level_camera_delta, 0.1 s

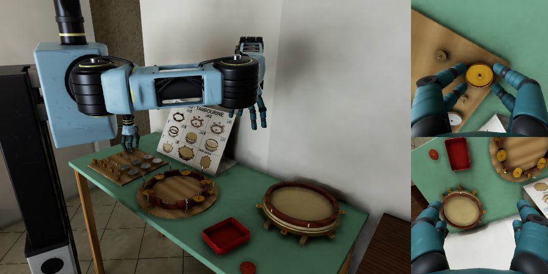R 134 287 851, 0 100 0, -46 0 89, 112, tips 19 -66 131, 19 66 131, -19 66 131, -19 -66 131. L -403 618 1352, 0 100 -1, 21 1 98, 40, tips 19 28 131, 19 -28 131, -19 -28 131, -19 28 131. Base. Camera 651, 0 38 92, 100 0 0

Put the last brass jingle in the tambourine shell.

R500500500500500500500 L500506499500500500501t500501500i500500500m500500500r500500500 B500500500
